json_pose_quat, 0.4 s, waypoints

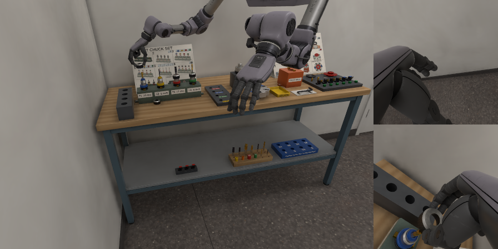R 465 -538 1053, 1 0 -100, 87 -49 0, 35, tips 15 22 124, 23 71 126, 5 72 125, -12 42 56, -28 40 51. L 568 252 1085, 0 0 -100, -100 0 0, 96, tips 15 12 123, 26 -105 124, 5 -106 125, -16 -106 122, -40 -102 103. Base. Camera 1084 595 1357, -56 -67 -49, -75 66 -5
{"right": {"position": [0.465, -0.538, 1.053], "rotation": [0.001, 0.864, 0.503, 0.002], "gripper": 0.035, "thumb": [0.015, 0.022, 0.124], "index": [0.023, 0.071, 0.126], "middle": [0.005, 0.072, 0.125], "ring": [-0.012, 0.042, 0.056], "little": [-0.028, 0.040, 0.051]}, "left": {"position": [0.568, 0.252, 1.085], "rotation": [0.000, 0.707, -0.707, 0.000], "gripper": 0.096, "thumb": [0.015, 0.012, 0.123], "index": [0.026, -0.105, 0.124], "middle": [0.005, -0.106, 0.125], "ring": [-0.016, -0.106, 0.122], "little": [-0.040, -0.102, 0.103]}, "base": [0.000, 0.000, 0.000]}

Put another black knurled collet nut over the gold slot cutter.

{"right": {"position": [0.465, -0.535, 1.052], "rotation": [0.002, 0.867, 0.499, 0.003], "gripper": 0.021, "thumb": [0.017, 0.041, 0.119], "index": [0.022, 0.060, 0.122], "middle": [0.005, 0.062, 0.122], "little": [-0.027, 0.039, 0.051]}, "left": {"position": [0.569, 0.255, 1.085]}, "base": [0.000, 0.003, -0.001]}
